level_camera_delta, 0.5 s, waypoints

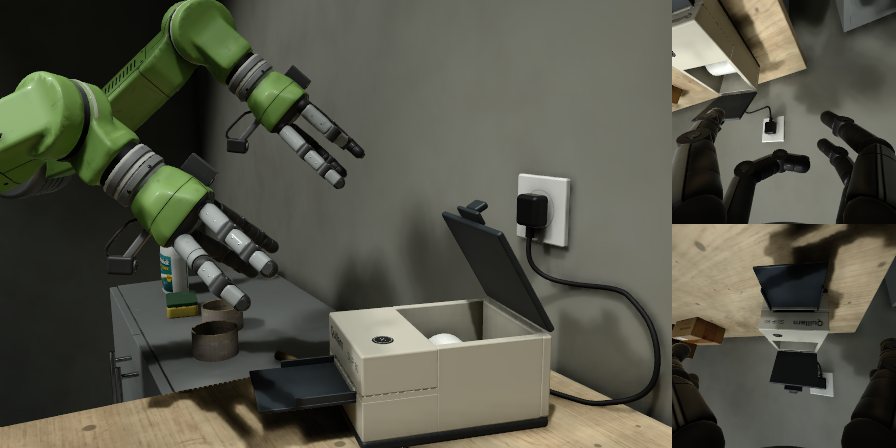R -70 161 611, 77 64 0, -9 11 99, 126, tips 18 -100 128, 18 103 129, -18 102 129, -18 -103 128. L 12 64 827, 74 67 -2, 3 0 100, 107, tips 18 48 146, 18 -75 147, -18 18 116, -18 49 146. Camera 324, 0 17 99, 100 2 0

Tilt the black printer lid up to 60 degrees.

R497498499500500500499t500499499i500501499m500501500r500500500 L497498500500500500499t500501500i500500499m500500501r500501500
